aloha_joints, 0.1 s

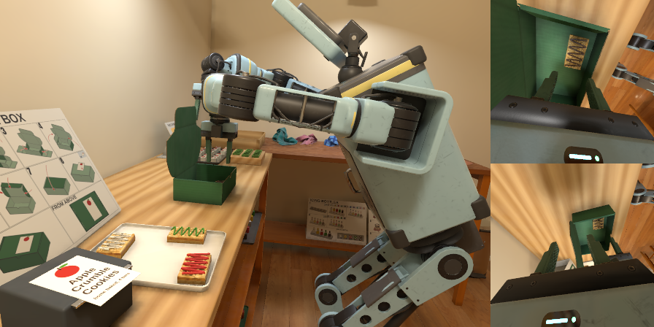R joints 141 32 -98 72 -61 84 -48, 610 -164 231, 4 33 -94, -100 3 -3, 54. L joints 128 11 -92 85 97 -90 -17, 515 -4 111, 0 0 -100, -100 2 0, 54. Torso joints 362. Base. Camera 287 994 326, 13 -97 -22, -99 -15 5
[2.230, 0.186, -1.604, 1.482, 1.699, -1.572, -0.298, 0.49, 2.460, 0.562, -1.706, 1.259, -1.064, 1.472, -0.845, 0.49, 0.362, 0.000, 0.000, 0.000]

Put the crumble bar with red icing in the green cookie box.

[2.230, 0.335, -1.587, 1.595, 1.697, -1.595, -0.332, 0.49, 2.459, 0.561, -1.707, 1.259, -1.064, 1.473, -0.846, 0.49, 0.362, 0.000, 0.000, 0.000]
